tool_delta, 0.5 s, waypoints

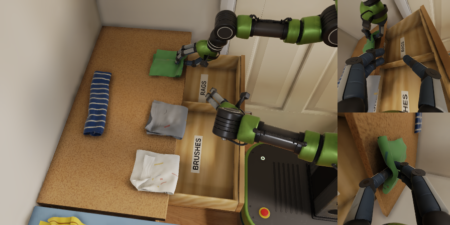R 17 901 863, -83 54 11, -54 -84 7, 0, tips 0 -8 147, 12 5 148, -12 7 148. L 144 887 671, -22 41 89, 76 64 -11, 40, tips 0 29 145, 12 -28 147, -12 -28 146. Base. Camera 1697, -2 82 57, 100 3 0

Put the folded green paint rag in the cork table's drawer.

R502473481498500500500t500525486i500479489m500481490 L500500500500500500501t500501500i500500500m500499500
